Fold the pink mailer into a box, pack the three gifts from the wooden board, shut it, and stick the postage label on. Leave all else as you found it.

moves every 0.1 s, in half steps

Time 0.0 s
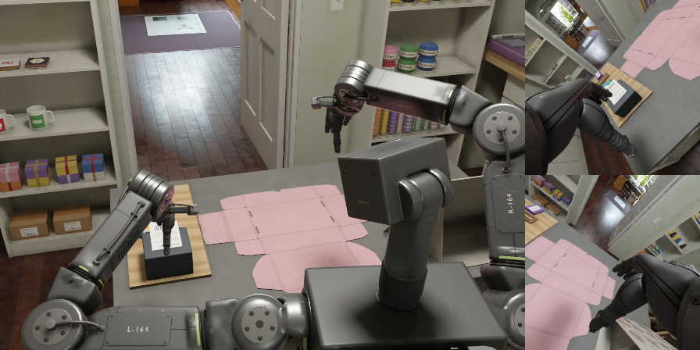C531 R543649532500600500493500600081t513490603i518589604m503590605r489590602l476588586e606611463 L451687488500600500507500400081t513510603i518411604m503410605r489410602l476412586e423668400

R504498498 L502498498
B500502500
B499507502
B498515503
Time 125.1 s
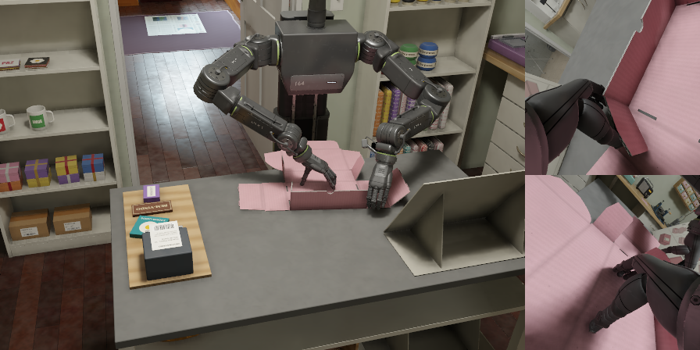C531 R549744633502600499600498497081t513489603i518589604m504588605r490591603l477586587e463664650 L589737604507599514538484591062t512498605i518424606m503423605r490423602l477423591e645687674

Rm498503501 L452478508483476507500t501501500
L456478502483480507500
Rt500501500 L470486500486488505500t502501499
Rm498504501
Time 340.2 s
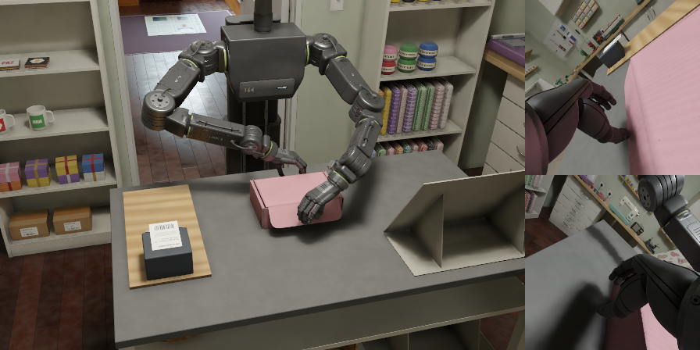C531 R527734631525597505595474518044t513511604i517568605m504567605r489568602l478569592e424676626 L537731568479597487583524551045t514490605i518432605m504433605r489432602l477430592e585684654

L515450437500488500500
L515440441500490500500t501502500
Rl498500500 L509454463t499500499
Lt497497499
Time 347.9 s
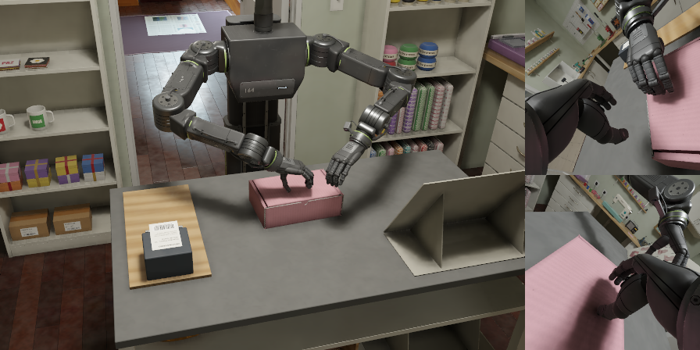C531 R529723596526597505594474520045t511510605i517568605m504567605r489568602l477570592e433676623 L557709586484598484568522570044t513489604i518433605m504433605r489432602l477430592e615670674

R498506502 L572486566504466498500
R498502502t503501500 L572488568506466498500
R498468504 L574488566506466498500
R500428504t503500500e494460495 L572488566506468498500
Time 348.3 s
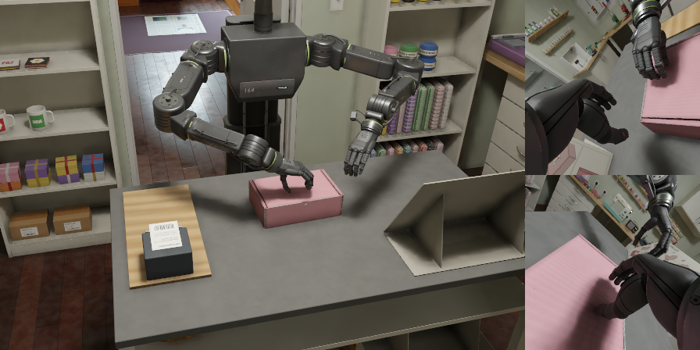C531 R529722596525597505595474520044t513510604i517568605m504567605r489568602l477570592e433675623 L570707597489598484552520583044t513489604i518433605m504433605r489432602l477430592e624666688

R500422502t501500500 L554490550504476498500
R498452502t499500500
hold
R498496500502500500500
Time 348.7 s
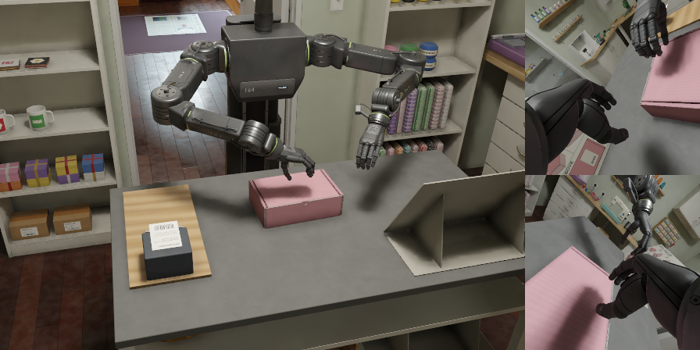C531 R529712596526597505595474520044t513510604i517568605m504567605r489568602l477570592e432670622 L577706603491598484543518588044t513489604i518433605m504433605r489432602l477430592e628665696

hold
R498498502
hold
hold
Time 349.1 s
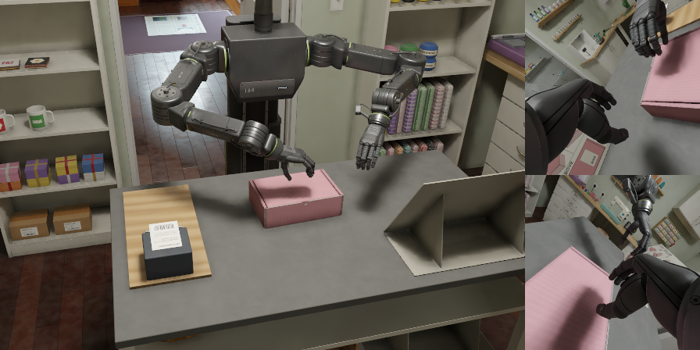C531 R529712596525597506595474520044t513510604i517568605m504567605r489568602l477570592e432670622 L577706603492598484544518588044t513489604i518433605m504433605r489432602l477430592e628665696

R496500502
R496500500 L498500498
hold
hold
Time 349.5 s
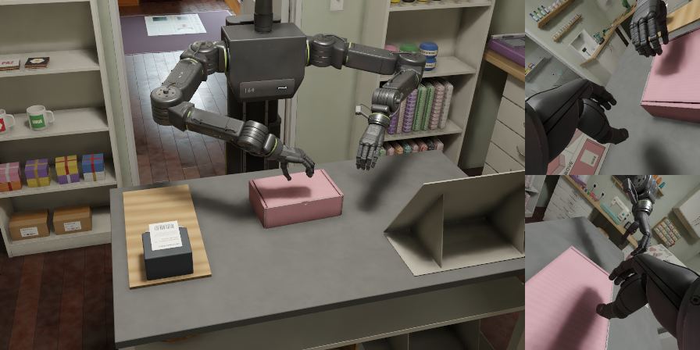C531 R529712596526597505595474520044t513510604i517568605m504567605r489568602l477570592e432670622 L577706603492598484544518588044t513489604i518433605m504433605r489432602l477430592e627665696

hold
R463484491t500502500i500498500m500499500r500498500l500498500
R428472480498502498500t500505500i500495500m500496500r500495500l500495500
R399470470495516492500r500495500l500495500e412490531 L496498502
